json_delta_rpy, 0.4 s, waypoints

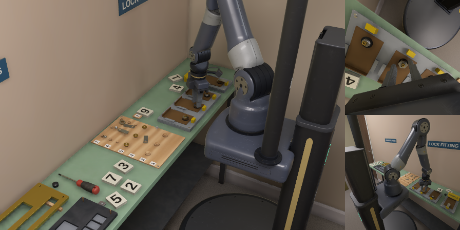R 329 -150 36, 0 1 -100, -75 67 1, 32. Base. Camera -260 1253 1008, 37 -74 -57, -89 -46 2

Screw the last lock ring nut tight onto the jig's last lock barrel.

{"arm": {"position": {"x": 32.6, "y": 35.1, "z": 18.7}, "rotation": {"roll": -0.7, "pitch": -0.3, "yaw": 14.0}}, "base": {"forward": 0.0, "left": 0.1, "turn_left": 0.0}}
